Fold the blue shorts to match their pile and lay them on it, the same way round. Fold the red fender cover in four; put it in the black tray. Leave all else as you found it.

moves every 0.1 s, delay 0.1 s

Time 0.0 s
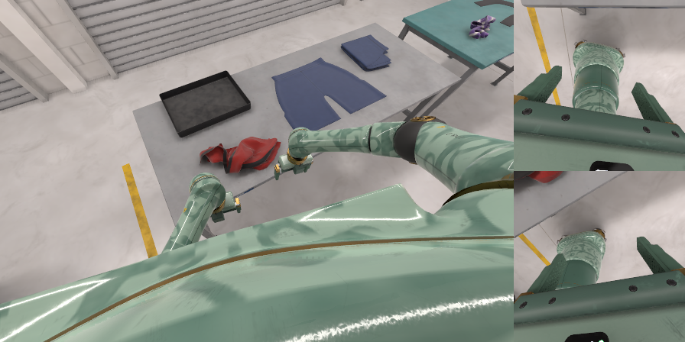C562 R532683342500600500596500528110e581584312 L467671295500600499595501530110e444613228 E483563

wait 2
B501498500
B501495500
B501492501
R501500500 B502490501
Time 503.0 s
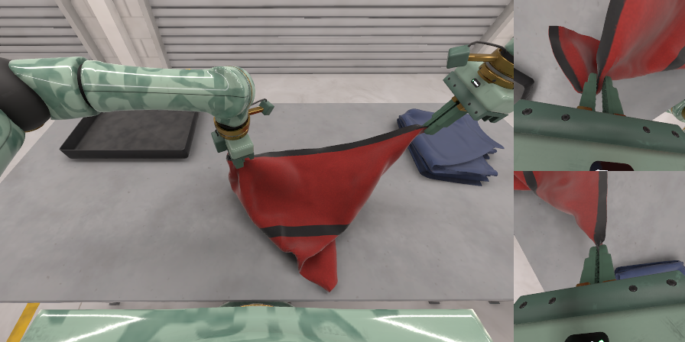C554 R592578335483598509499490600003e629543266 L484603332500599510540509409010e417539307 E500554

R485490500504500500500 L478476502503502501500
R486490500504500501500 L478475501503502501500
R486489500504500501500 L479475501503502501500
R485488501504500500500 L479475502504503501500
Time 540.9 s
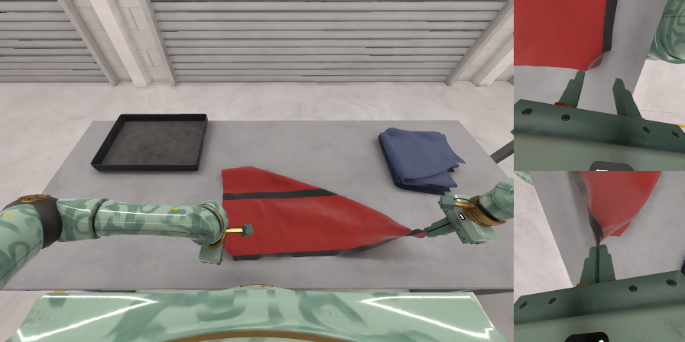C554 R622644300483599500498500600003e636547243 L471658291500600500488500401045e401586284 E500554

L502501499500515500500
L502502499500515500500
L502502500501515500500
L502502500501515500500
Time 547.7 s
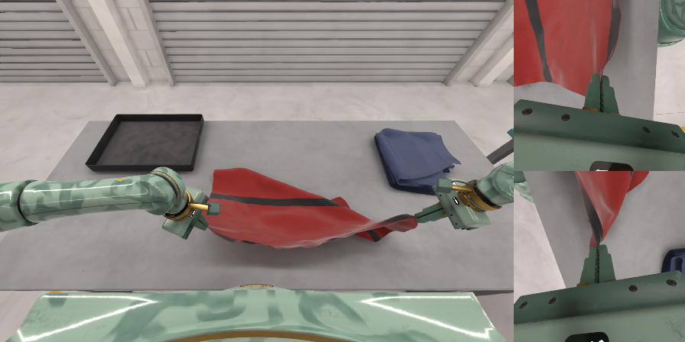C554 R611634307476597505499495600003e637545243 L460640303517598505464511407002e383570279 E500554

R486500498 L486499498 B501486501
R485499498 L485499498 B501485501
R485499498 L485500498 B502484500
R485499498 L484500499 B502484500
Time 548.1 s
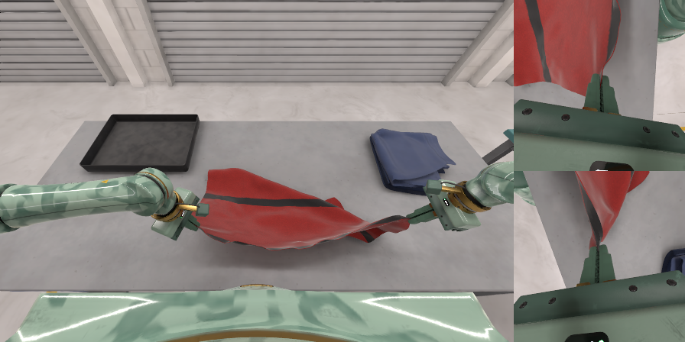C554 R605634306476597505499495600003e636546243 L454639302517598505464511407002e379568275 E500554

R484500498 L484500499 B501484500
R483500498 L484500499 B501484501
R484499498 L483499498 B502483501
R484499498 L484499499 B502483501
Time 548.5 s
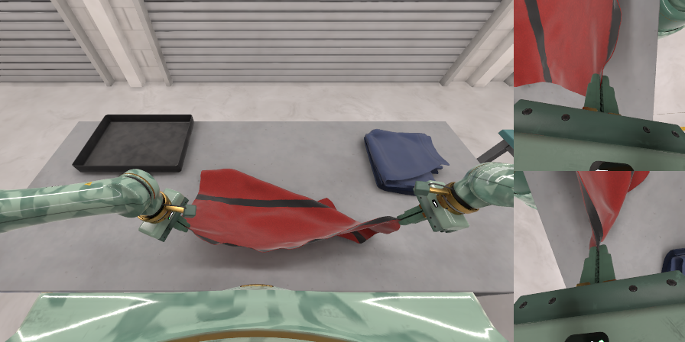C554 R598635305476597505499495600003e636547244 L447640301517598505464511407002e374565270 E500554

R484500499 L484500499 B501484500
R484500498 L484500499 B501484500
R484499497 L484500498 B501485500
R486499498 L485500498 B502485501
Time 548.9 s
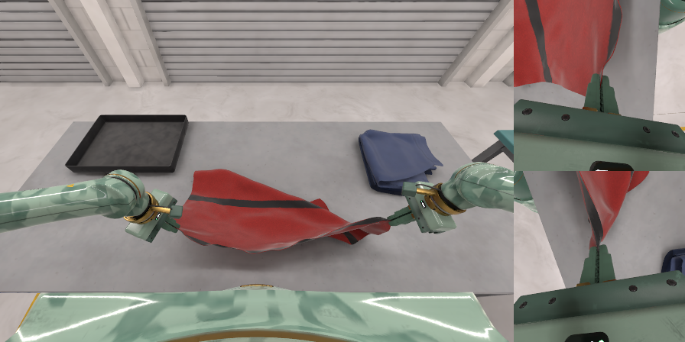C554 R591635304476597505499495600003e636550245 L440639301517598505464511407002e370562265 E500554

R486499498 L487500499 B502486501
R487500499 L488500499 B501487500
R488500498 L488499498 B501488500
R489499498 L488499498 B501489500
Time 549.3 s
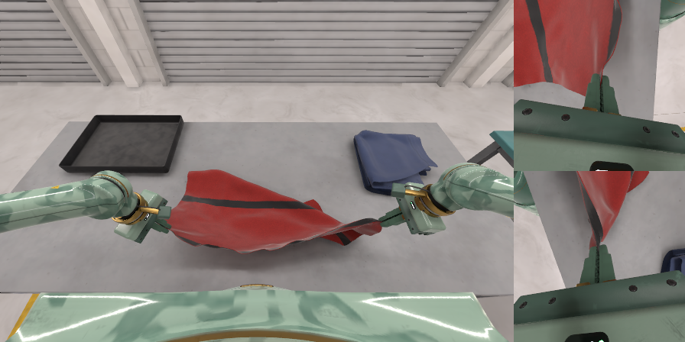C554 R585635303476597505499495600003e635552246 L434640300517598505464511407002e368559261 E500554

R490499499 L490500499 B501490501
R491500499 L491500500 B501491500
R493500499 L492500500 B501492500
R494499499500501500500 L494499499 B500494500
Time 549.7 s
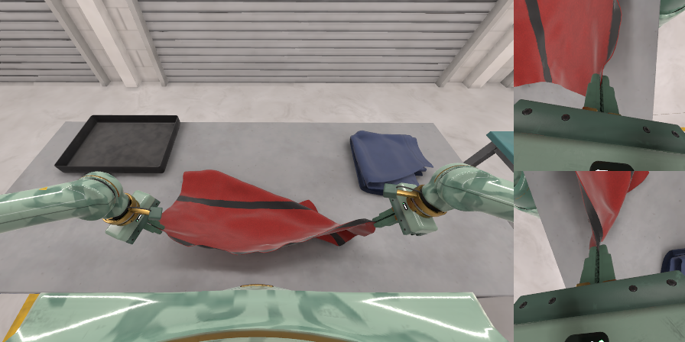C554 R580634303476597505499495600003e634555247 L429640300517598505464511407002e366557258 E500554

R495499499 L496499499 B500495501
L497500499
R498500500 L498500500 B500499500
hold
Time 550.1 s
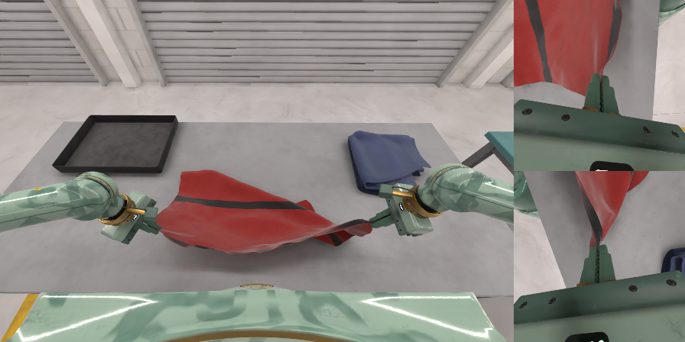C554 R578634303476597505500495600003e634556248 L427639300517598505464511407002e365556257 E500554

hold
R501499499
hold
hold
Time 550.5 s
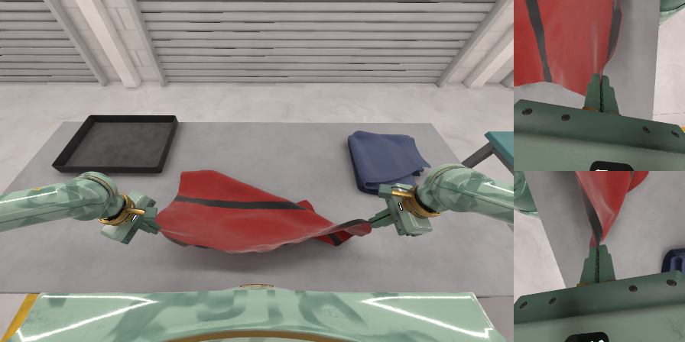C554 R578634303476597505500495600003e634556248 L427639300517598505464511407002e366556257 E500554

hold
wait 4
R499493503 L498492504500499499500
R499486507501500500500 L497484508501497498500
R499479510502500501500 L496477512501496497500
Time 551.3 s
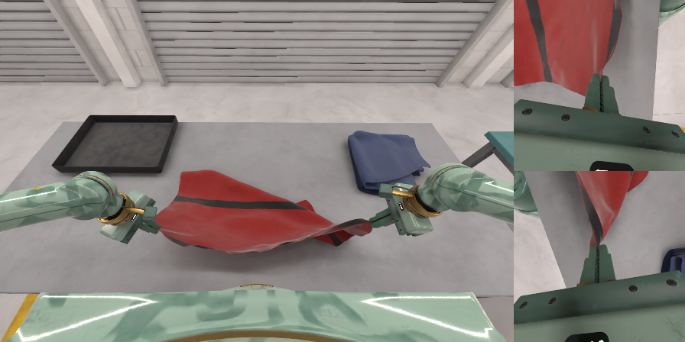C554 R578633303476597505500495600003e634555248 L427638300518598505465511407002e365556256 E500554

R498474513502500501500 L495473515501496496500
R498472515502500501500 L494470518501495496500
R498472516502500501500 L494470518501495496500
R498472516503499501500 L495470518501495496500
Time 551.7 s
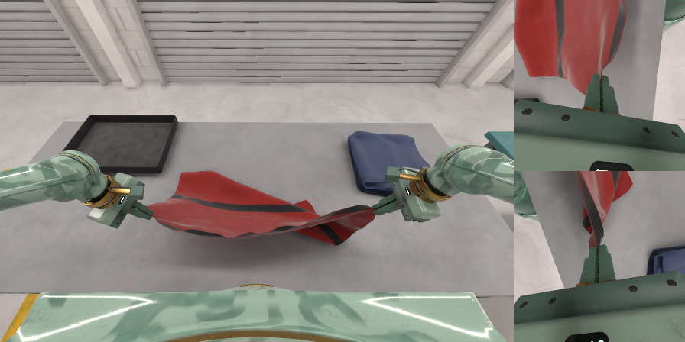C554 R578623309475596508500492600003e634553249 L425627307522597508472514405002e364551254 E500554

R498472516503499501500 L496470518501495495500
R499473516502500501500 L496470518501495496500
R499473517502500501500 L496470519501495496500
R498472518503500501500 L496470520502496496500
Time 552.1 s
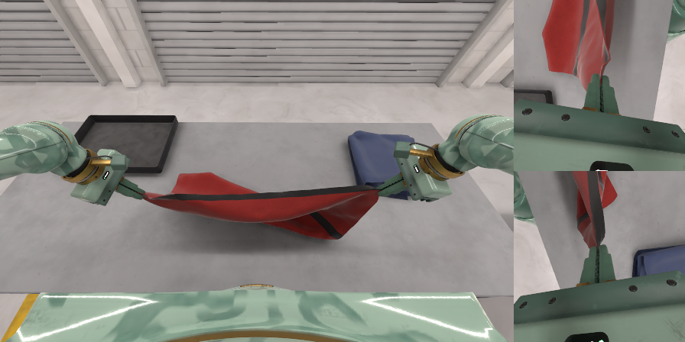C554 R577611316473596511499488599003e634552252 L423614315528595511480518404002e363547254 E500554

R498472518504500501500 L497470519503497497500
R499472518505500501500 L497470519503498497500
R499472519505500501500 L497470520504498497500
R498472520505500501500 L498470520504498498500
